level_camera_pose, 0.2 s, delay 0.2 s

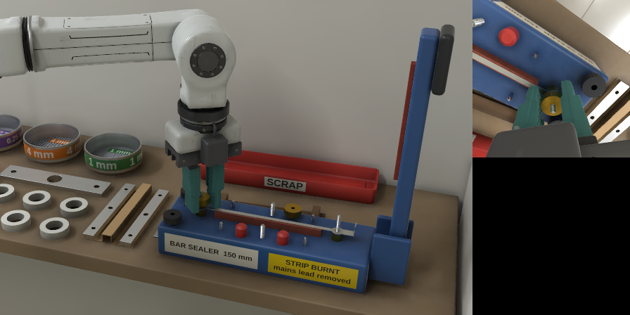R -34 539 867, 0 100 0, -89 0 -45, 23. Camera 618, 1 48 88, 100 -3 0
R492635467500600500411500455023

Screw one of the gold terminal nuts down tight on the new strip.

R492635467500600500447500415038
